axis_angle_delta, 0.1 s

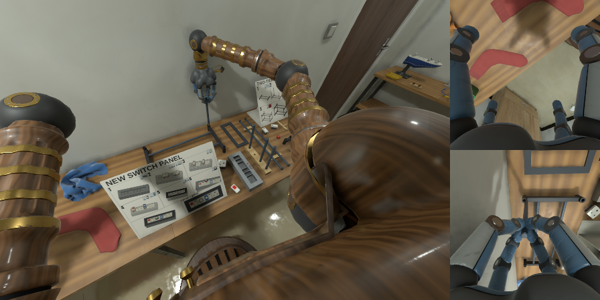R 805 -351 1042, 0 -2 -100, -66 75 -2, 6, tips 0 -13 178, 13 -1 178, 0 12 177, -13 -1 178. L 471 565 1132, 0 0 -100, 0 -100 0, 195, tips 0 110 179, 110 0 179, 0 -110 179, -110 0 179. Base. Head -32 51. Camera 102 -41 1537, 53 -33 -78, -53 -85 0

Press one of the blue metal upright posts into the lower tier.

right position: 0.1 -0.1 -0.3; rotation: 0.09 0.99 -0.12 0.1; gripper: 0.0; thumb: 0.0 2.3 -1.5; index: -3.3 -0.1 -2.5; middle: 0.0 -3.3 -2.5; ring: 3.4 0.0 -2.6
left position: 0.0 0.0 0.0
base: 0.0 0.0 0.0
